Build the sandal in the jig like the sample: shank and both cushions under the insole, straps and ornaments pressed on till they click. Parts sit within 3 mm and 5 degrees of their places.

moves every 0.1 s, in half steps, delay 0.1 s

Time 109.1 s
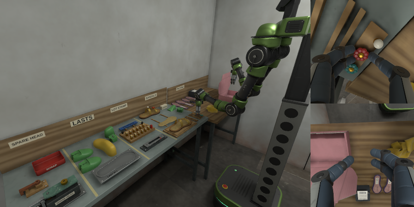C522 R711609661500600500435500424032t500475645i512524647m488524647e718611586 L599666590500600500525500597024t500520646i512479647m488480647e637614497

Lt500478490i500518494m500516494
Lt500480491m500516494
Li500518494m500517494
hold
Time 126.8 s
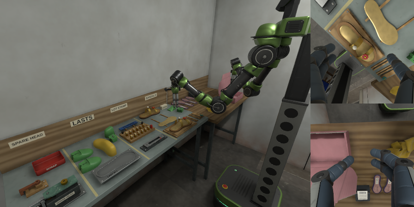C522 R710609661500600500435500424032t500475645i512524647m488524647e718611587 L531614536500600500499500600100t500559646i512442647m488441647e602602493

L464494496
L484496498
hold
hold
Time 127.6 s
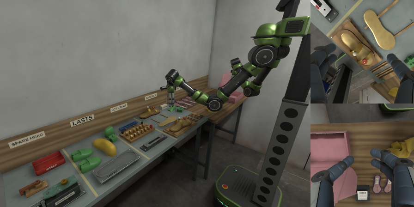C522 R710609661500600500435500424032t500475645i512524647m488524647e718611586 L526614535500600500499500600100t500559646i512442647m488442646e598600493

L502500498
hold
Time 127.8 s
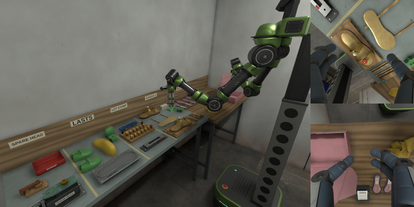C522 R710609661500600500435500424032t500475645i512524647m488524647e718611586 L526614535500600500499500600100t500559646i512442647m488442646e598600493

L502500498
hold
hold
hold
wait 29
done
